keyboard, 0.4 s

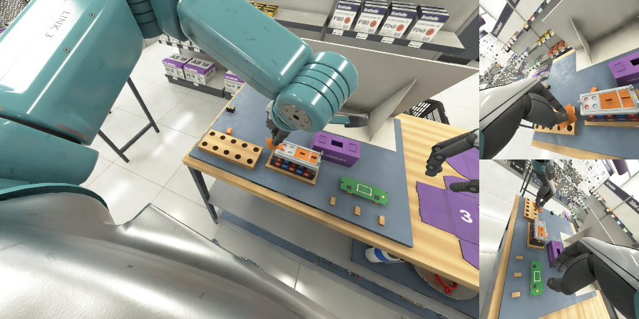R 375 267 147, 0 100 0, -45 0 89, 22, tips 15 28 124, 23 65 125, 6 65 125. L 90 317 283, 1 100 -1, 14 -1 -99, 0, tips 15 -41 125, 16 -54 126, 7 -44 67. Base. Camera 477, 0 82 57, 100 0 0

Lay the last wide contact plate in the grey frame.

R> x1 B 0 0 2.9
